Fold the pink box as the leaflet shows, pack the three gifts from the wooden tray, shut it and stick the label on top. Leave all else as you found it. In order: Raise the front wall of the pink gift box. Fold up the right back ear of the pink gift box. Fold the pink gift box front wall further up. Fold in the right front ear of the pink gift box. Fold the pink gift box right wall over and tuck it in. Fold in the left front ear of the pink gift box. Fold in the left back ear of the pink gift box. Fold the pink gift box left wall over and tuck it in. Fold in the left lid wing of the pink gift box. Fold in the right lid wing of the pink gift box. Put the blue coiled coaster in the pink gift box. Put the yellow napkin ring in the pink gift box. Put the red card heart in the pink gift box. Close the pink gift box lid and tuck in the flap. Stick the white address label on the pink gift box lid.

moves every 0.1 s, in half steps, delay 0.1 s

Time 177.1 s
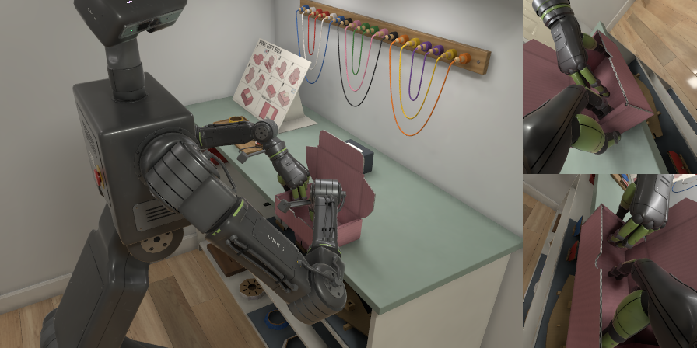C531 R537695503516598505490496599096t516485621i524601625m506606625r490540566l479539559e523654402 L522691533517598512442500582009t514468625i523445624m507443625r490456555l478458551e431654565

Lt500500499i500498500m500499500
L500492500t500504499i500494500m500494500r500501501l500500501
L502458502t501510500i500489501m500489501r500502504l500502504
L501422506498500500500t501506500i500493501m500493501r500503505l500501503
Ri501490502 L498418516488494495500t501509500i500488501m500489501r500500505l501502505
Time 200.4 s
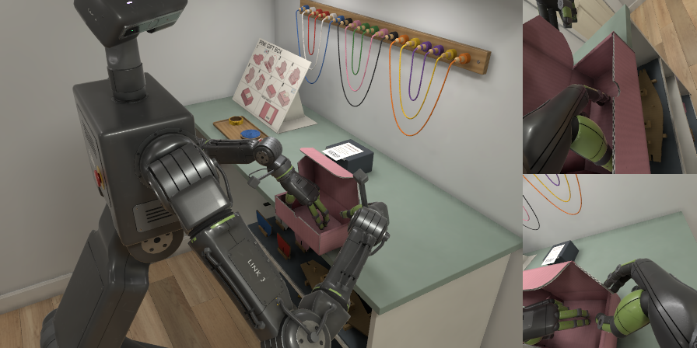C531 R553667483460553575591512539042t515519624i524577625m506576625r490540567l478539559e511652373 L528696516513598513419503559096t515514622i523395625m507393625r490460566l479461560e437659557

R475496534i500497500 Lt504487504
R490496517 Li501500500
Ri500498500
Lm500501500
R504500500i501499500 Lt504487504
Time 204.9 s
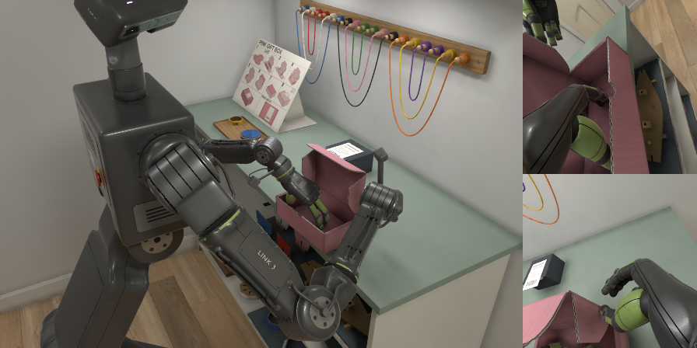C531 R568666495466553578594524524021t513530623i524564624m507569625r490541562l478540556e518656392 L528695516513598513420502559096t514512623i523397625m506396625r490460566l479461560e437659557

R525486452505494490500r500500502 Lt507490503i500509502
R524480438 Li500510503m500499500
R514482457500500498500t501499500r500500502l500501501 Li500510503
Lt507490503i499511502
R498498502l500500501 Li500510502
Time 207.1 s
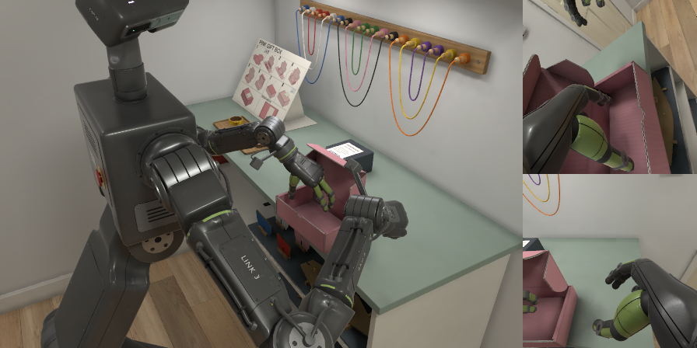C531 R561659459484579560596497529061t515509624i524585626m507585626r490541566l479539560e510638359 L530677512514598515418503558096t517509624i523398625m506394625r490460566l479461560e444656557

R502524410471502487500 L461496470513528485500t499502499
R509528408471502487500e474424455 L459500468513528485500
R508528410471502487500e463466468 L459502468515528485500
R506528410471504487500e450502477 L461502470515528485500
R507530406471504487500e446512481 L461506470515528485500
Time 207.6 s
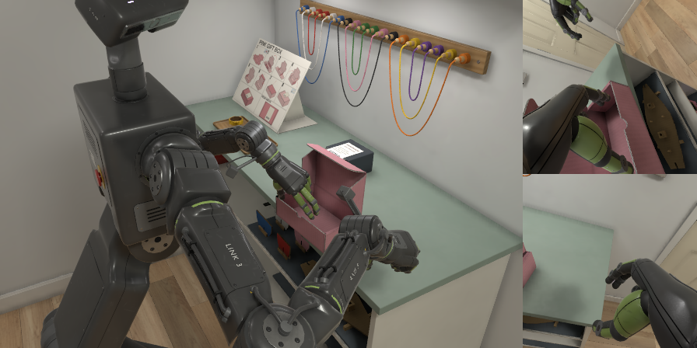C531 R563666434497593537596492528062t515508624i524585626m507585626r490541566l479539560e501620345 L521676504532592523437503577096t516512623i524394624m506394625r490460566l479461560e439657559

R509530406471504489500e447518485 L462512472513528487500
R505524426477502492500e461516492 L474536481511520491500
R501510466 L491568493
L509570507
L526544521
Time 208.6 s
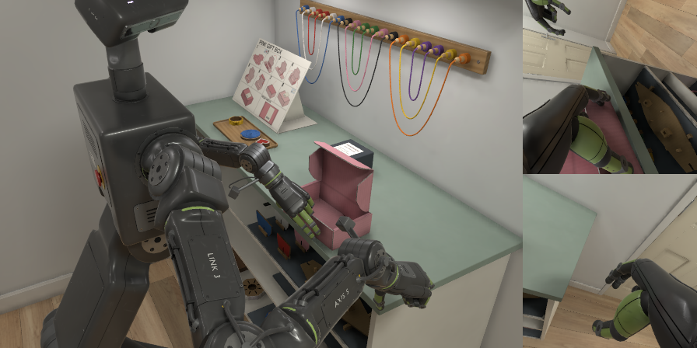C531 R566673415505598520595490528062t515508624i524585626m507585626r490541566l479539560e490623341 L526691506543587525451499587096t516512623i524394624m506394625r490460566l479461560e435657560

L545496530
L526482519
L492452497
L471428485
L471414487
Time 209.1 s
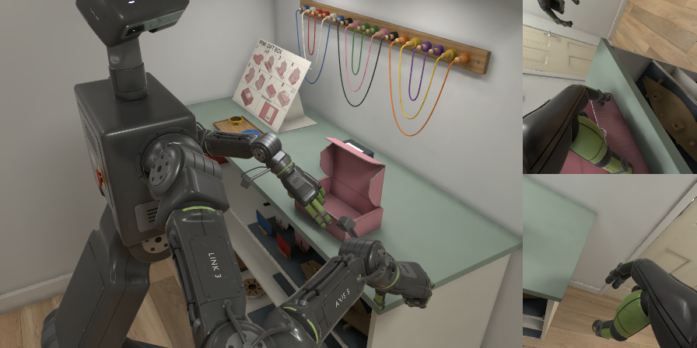C531 R566673416505598520595490528062t515508624i524585626m507585626r490541566l479539560e490623341 L532684509543587525451500587096t516512623i524394624m506394625r490460566l479461560e441653562

L478420504498498502500t499499501i500501501m500501500
L479440526493490507500
L479464548487482513500t500497501i500502501m500503500
L478482564485478515500t500497501
L477494574484476517500t500496501i500504501m500501500
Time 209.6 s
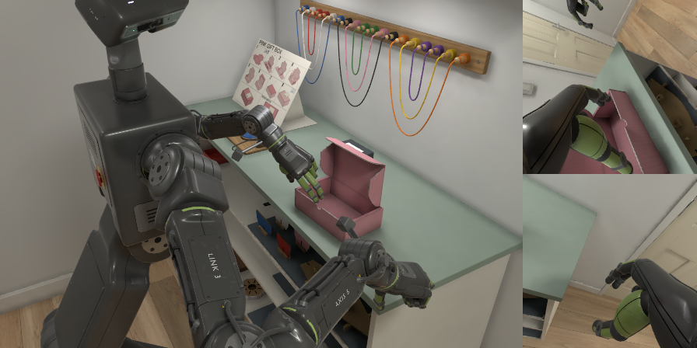C531 R566673415504598520595490528062t515508624i524585626m507585626r490541566l479539560e490623341 L526668515536591522443502582096t515511623i524396625m506396625r490460566l479461560e441647568

L477498576482474518500t500490503i500507502m500504501r500500498l500500498
L477498578482474518500t500495501i500502500m500502500r500501500l501500500
L477498578482476518500t500485502i500506501m500508500r500500498l500500498
R498498500 L477498576484476517500t500501499i500501499m500503499r500500501l500500501
L479498576484474517500t500497500i500502500m500503500
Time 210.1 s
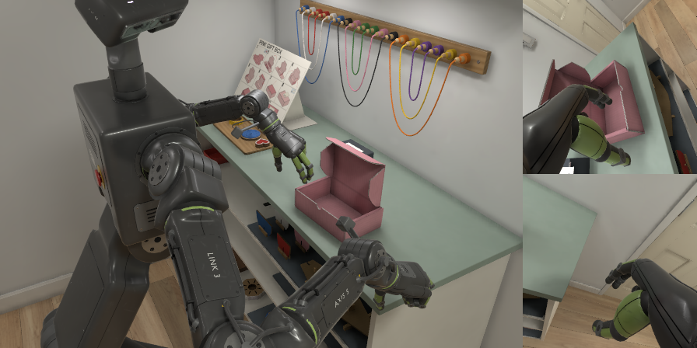C531 R566673415505598520595490528062t515508624i524585626m507585626r490541566l479539560e490623341 L519668536516598513425503566080t515498626i524403626m506402626r490460565l479461558e430642575

L477498578482474518500t500487500i500507501m500507500r500499498l501499499
L477496578482474518500t500499500i500501500m500503500r500500501l501500500
L482496561487480513500t500490500i500506500m500508499r500500499l500500498
L491498529t500511499i500496499m500497500r500500502l500500501
Lt500509498r500500501l500500501
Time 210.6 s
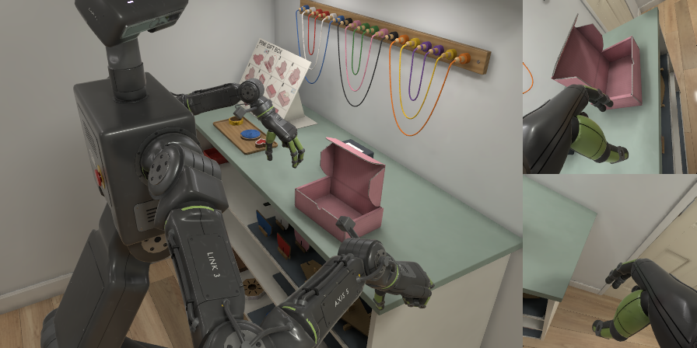C531 R566673416505598520595490528062t515508624i524585626m507585626r490541566l479539560e490623341 L513668554500600500412500548068t515492626i524409626m506409625r490460565l479461558e422637579

hold
Lt500504499
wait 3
R498496500
hold
hold
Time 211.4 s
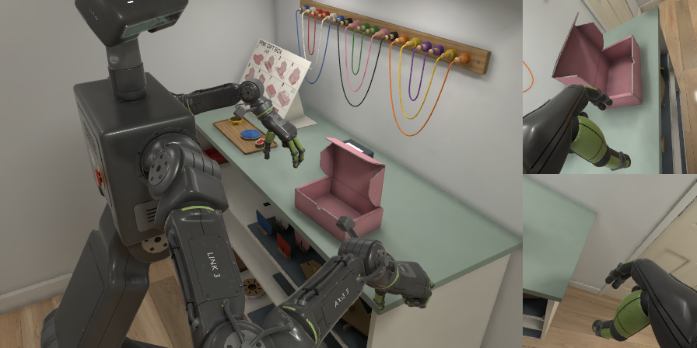C531 R566672415505598520595490528062t515508624i524585626m507585626r490541566l479539560e490623341 L513668554500600500412500548083t515502624i524404626m506404625r490460566l479461559e421637579

hold
B500503497
B500513489
B500527477
B500541465
B500550458
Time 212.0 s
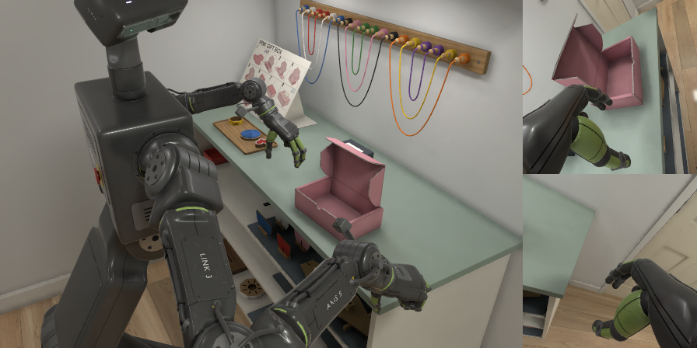C531 R562673414505598520596490525062t515508624i524585626m507585626r490541566l479539560e483623344 L515668554500600501414500551083t515502624i524404626m506404625r490460566l479461559e423637585

B500555453
B501556453
B501552456
B501544461
B500533471
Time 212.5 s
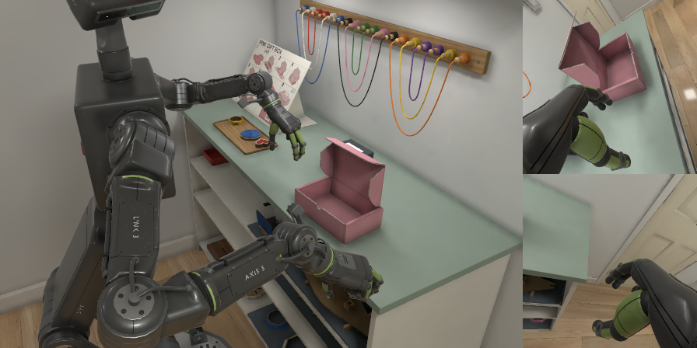C531 R540672421509598518599490508062t515508624i524585626m507585626r490541566l479539560e451623364 L517668567501600500424501565083t515502624i524404626m506404625r490460566l479461559e433637611

B500520482
L499496494
hold
hold
hold
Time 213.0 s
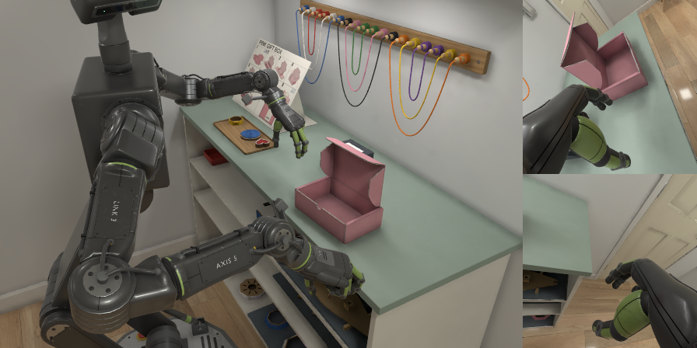C531 R534672423510598518599490502062t515508624i524585626m507585626r490541566l479539560e441623371 L519668570500600500428500569083t515502624i524404626m506404625r490460566l479461559e438637619

hold
hold
hold
hold
hold
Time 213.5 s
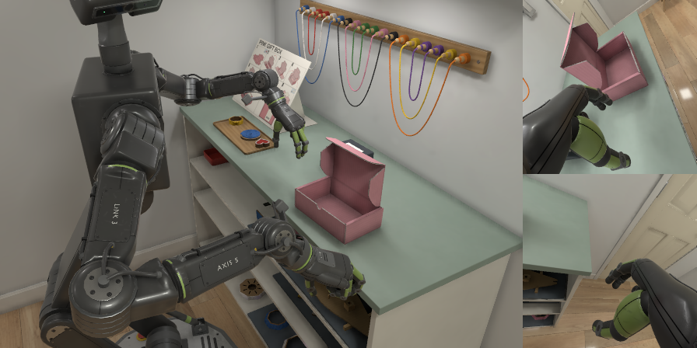C531 R534672423510598518599490502062t515508624i524585626m507585626r490541566l479539560e441623371 L519668570500600500428500569083t515502624i524404626m506404625r490460566l479461559e437637619

L485498531500486500500m500499500
L470498561500470500500t500501500i500499500
L463498575500464500500m500499500
L463498575500464500500t500501500i500499500m500499500
L465498571498466500500t500501500m500499500
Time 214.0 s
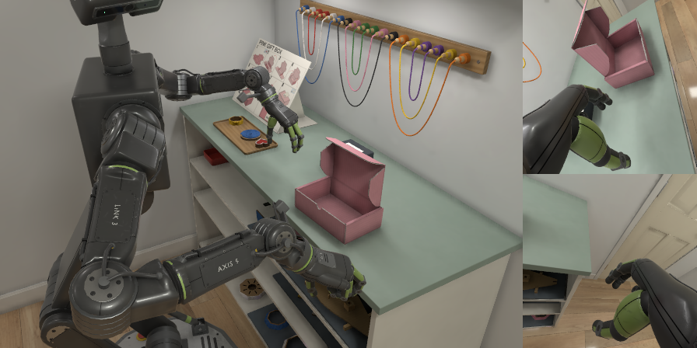C531 R534672423510598518599490502062t515508624i524585626m507585626r490541566l479539560e441623371 L514668581500600500417500555085t515503624i524403626m506403625r490460566l479461559e427633624

L467498569500466500500t500501500i500499500m500498500
L467498571500464500500m500499500
L467498573500464500500t500501500i500499500m500499500
L467498571500466500500
L467498571500466500500t500501500i500499500m500499500
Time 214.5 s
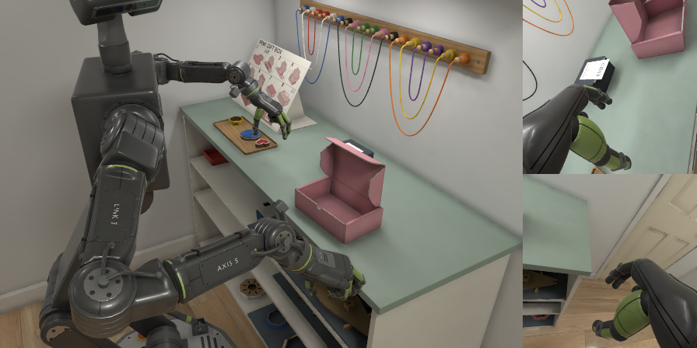C531 R534672423510598518599490502062t515508624i524585626m507585626r490541566l479539560e441623371 L505668600500600500403500524088t515505624i524402626m506402625r490460566l479461559e409620630

L467500571500466500500
L467500571500466500500t500501500i500499500m500498500
L467498571500464500500m500499500
L467498571500464502500t500501500i500499500m500499500
L467498569500466502500m500499500
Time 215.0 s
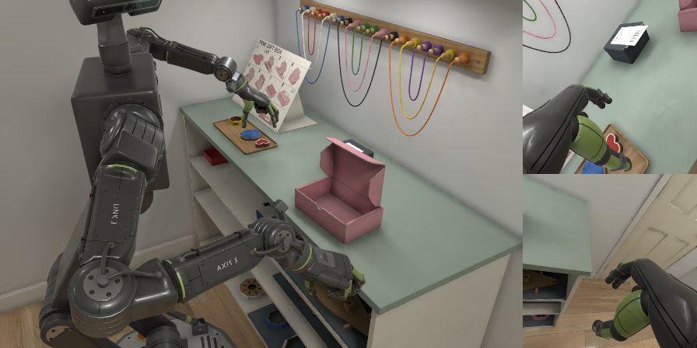C531 R533672423510598518599490502062t515508624i524585626m507585626r490541566l479539560e441623371 L496668620501600500400501491091t515506624i524400626m506400626r490460566l479461559e400597632

L467498571500464500500t500501500i500499500
L465498573500464500500m500499500
L467498571500464500500t500501500i500499500m500499500
L467498571500464500500
L467500571500466500500t500501500m500499500
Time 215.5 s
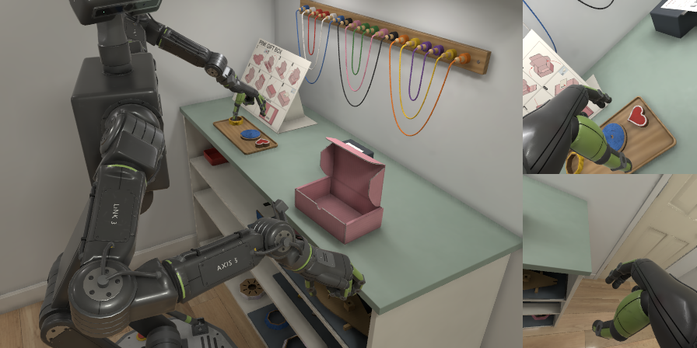C531 R533672423510598518599490502062t515508624i524585626m507585626r490541566l479539560e441623371 L486667639500600500409500459094t515508624i524398626m506399626r490460566l479461559e397582629

L467498571500466500500m500499500
L470498565500468502500
L482498540500480502500
hold
L500498500502500500500
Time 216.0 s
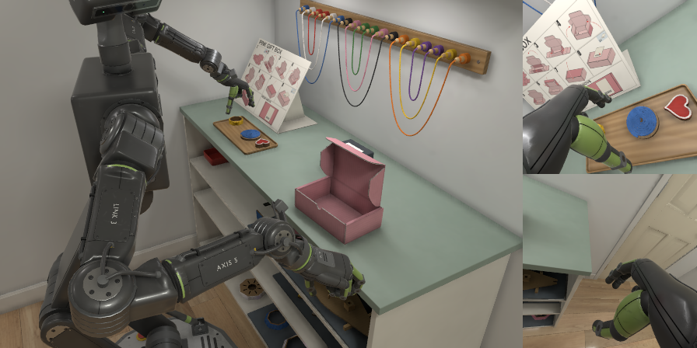C531 R533672423510598518599490502062t515508624i524585626m507585626r490541566l479539560e441623371 L478667656500600499424500435096t515509624i524398626m506398626r490460566l479461559e396579628

hold
hold
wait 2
L500500498
L500500496
hold
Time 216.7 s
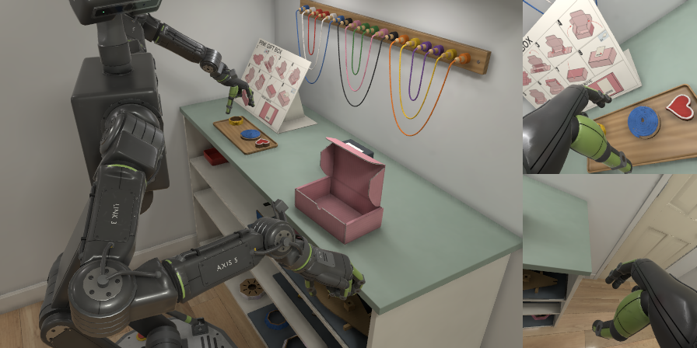C531 R533672423510598518599490502062t515508624i524585626m507585626r490541566l479539560e441623371 L478667656500600500424500435096t515509624i524398626m506398626r490460566l479461559e395579628

hold
hold
L506510499500484500500
L512524497500470500500t500499501i500498500
L515528495500466500500t501500500i499500500
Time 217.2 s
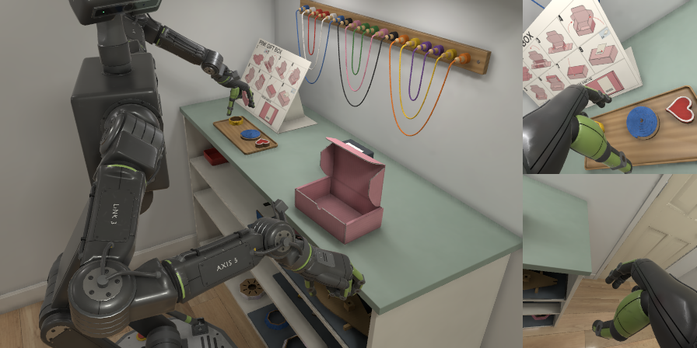C531 R533672423510598518599490502062t515508624i524585626m507585626r490541566l479539560e441623371 L479669656500600500430500429096t515509624i524398626m506398626r490460566l479461559e396582629

L514528497500466500500
L515528495500466500500
L515528495500466500500
L515528495502464500500t499500500i501500500
L515530495502466500500
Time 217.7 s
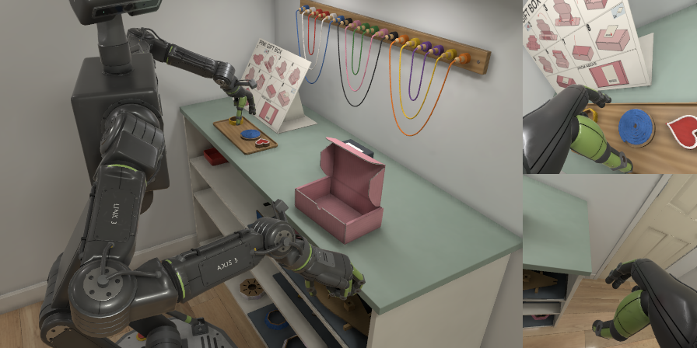C531 R533672423510598518599490502062t515508624i524585626m507585626r490541566l479539560e441623371 L483678655500600500456500410095t516509624i523398626m506398626r490460566l479461559e400600632

L514530497500466500500
L514532497500468500500
L510538497500476500500
L504544496500486500500
L500548498
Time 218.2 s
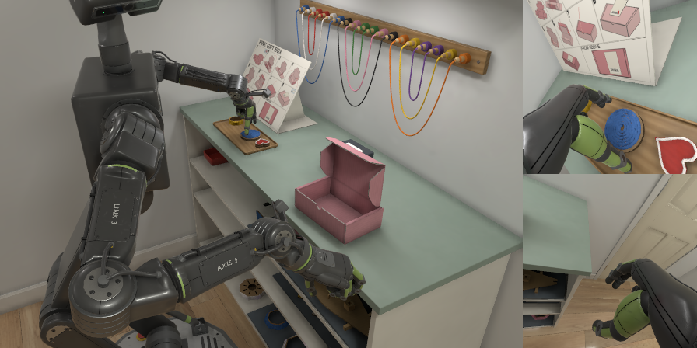C531 R533672423510598518599490502062t515508624i524585626m507585626r490541566l479539560e441623371 L487688654500600500483500401095t515508624i524398626m506398626r490460566l479461559e407619630

L498550498
L498532500
hold
hold
L498510500t501500500
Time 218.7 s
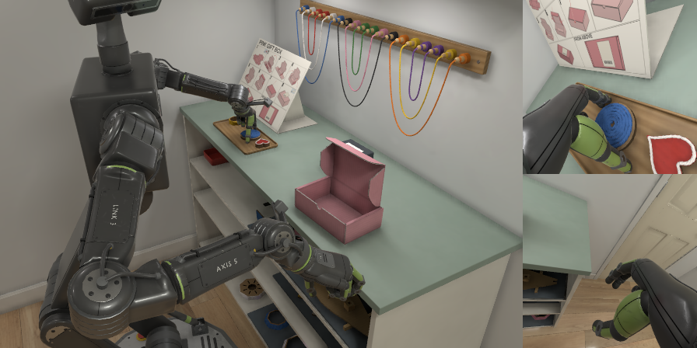C531 R533672422510598518599490502062t515508624i524585626m507585626r490541566l479539560e441623371 L487695654500600501484502401095t515508624i524399626m506398625r490460566l479461559e409625628

Lt501494500i500503499m500507500
Lt500488500i500509499m500513500
Lt500488500i500510499
Lt500486501i500511500m500514501
Lt500495501i500502501m500502501
Lt500490501i500504501m500504501r500500499l500500499
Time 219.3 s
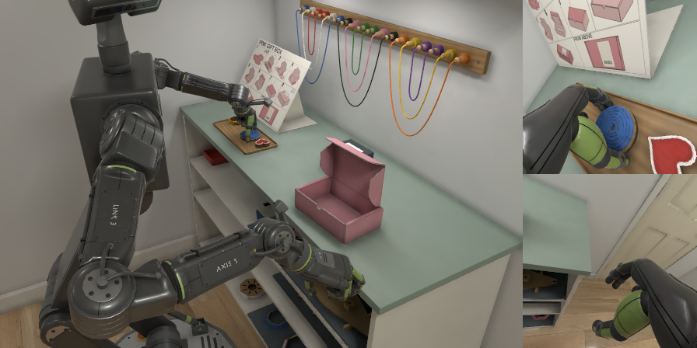C531 R533672422510598518599490502062t515508624i524585626m507585626r490541566l479539560e441623371 L487694654500600501484501401077t515500624i524410625m506408625r490460566l479461559e409625628

Lt501484500i499507500m500506500r500500497l500500497
Lt501482500i499508500m500507500l501500497
Li499508500m500507500r500500497
Li499510500m500508500r500500497l501499498
Ll501499498
Lr500500497l500500498
Lt501483500i499509500r500500497l500500498
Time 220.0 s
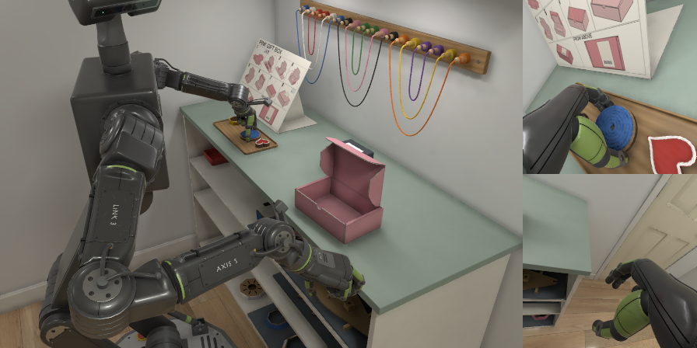C531 R533672423510598518599490502062t515508624i524585626m507585626r490541566l479539560e441623371 L487694654500600501484501401074t515499624i524410625m506409624r490460561l479460555e409625628

hold
Lr500499497l500499498
hold
hold
L498474498t502483500r499499499l500499499
L497436494
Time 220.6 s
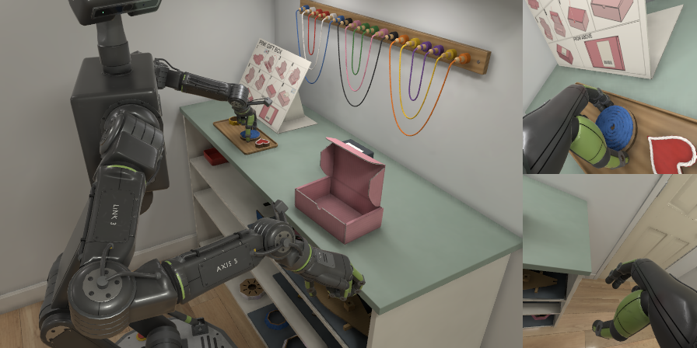C531 R533672423510598518599490502062t515508624i524585626m507585626r490541566l479539560e441623371 L487694654500600501484501401074t515499624i524410625m506409624r491459557l479459552e409625628

L497406488
L495404471t501483500m500506500r500498499
L498414462500504500500
L505432452500512500500
L514458439500522502500
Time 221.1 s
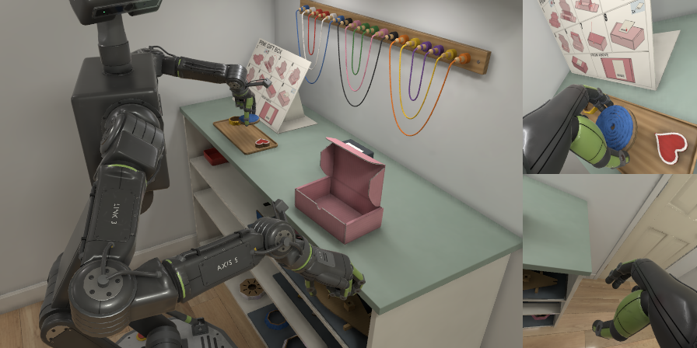C531 R533672423510598518599490502062t515508624i524585626m507585626r490541566l479539560e441623371 L487674649500600500483500401074t515498624i524410625m506409625r490457556l478458551e406614631

L523476428500532500500
L525488422500538500500
L525494422500538500500
L527498422500538500500e518522496
L527500422500538500500t500483500e525522494
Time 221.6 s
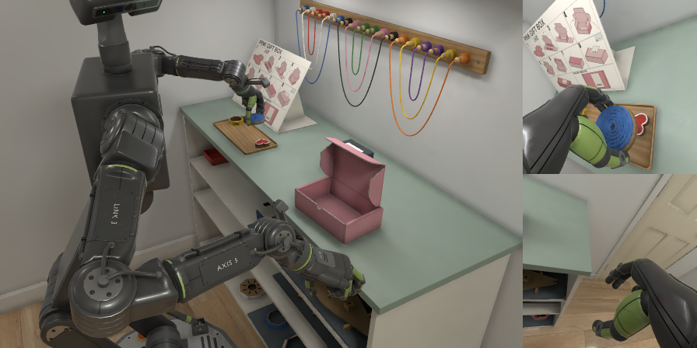C531 R533672423510598518599490502062t515508624i524585626m507585626r490541566l479539560e441623371 L493667629500600501455501411074t515498624i524410625m506409625r490457556l478458551e408616631

L529500422498538500500
L527500422498538500500
L527500422500538500500
L527498422500538500500
L527498422500538500500
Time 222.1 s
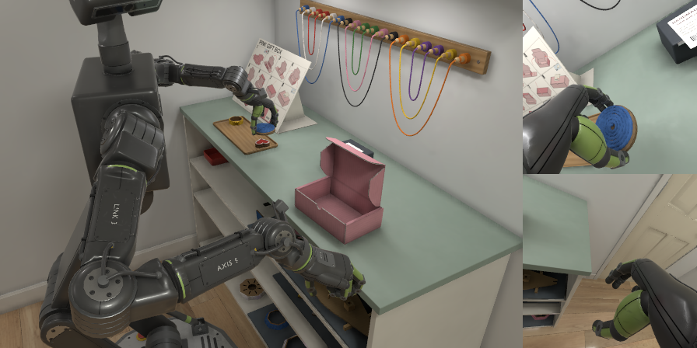C531 R533672423510598518599490502062t515508624i524585626m507585626r490541566l479539560e441623371 L501668608500600500426500433074t515498624i524410625m506409625r490457556l478458551e416624628

L525498422500538500500
L525498424500538498500
L525500422498538500500
L527498422498538500500
L527498422500538500500
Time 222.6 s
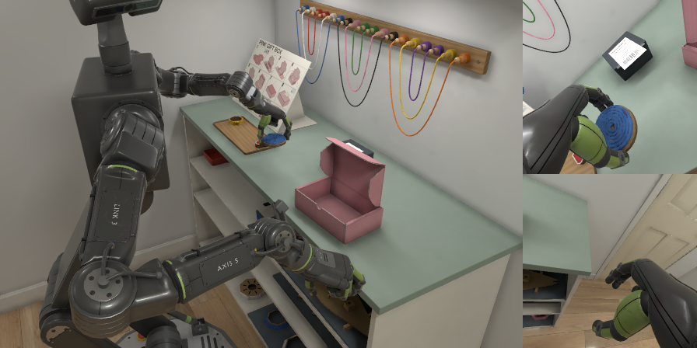C531 R533672423510598518599490502062t515508624i524585626m507585626r490541566l479539560e441623371 L509668587500600500407500463074t515498624i524410625m506409625r490457556l478458551e426633624

L527500424500536500500
L525500428498536500500e544512478
L521498428498538498500
L517498431500538498500
L513498429500538500500
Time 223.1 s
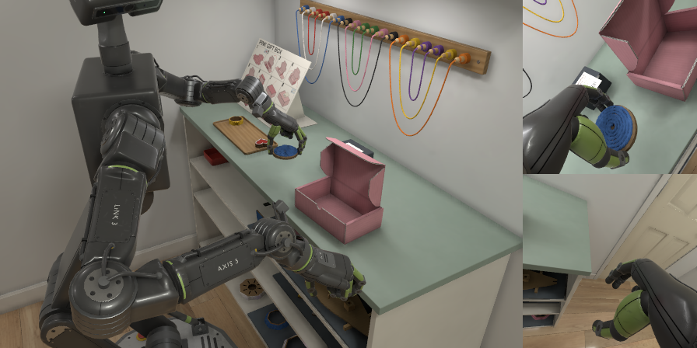C531 R534672423509598518599490502062t515508624i524585626m507585626r490541566l479539560e441623371 L517668566500600500400500498074t515498624i524410625m506409625r490457556l478458551e439638617

L509498430500536500500
L504500432498538500500
L504500434498538500500
L510500433500534498500
L519500431500526498500
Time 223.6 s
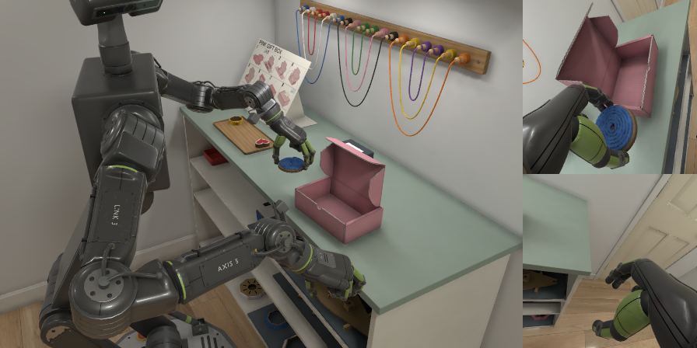C531 R534672423509598518599490502062t515508624i524585626m507585626r490541566l479539560e441623371 L521668545500600500407499537074t515498624i524410625m506409625r490457556l478458551e452641608

L528502432498502500500
L539502431498476500500
L547502432500464500500
L553502429500460498500
L555502429500460498500e557500405
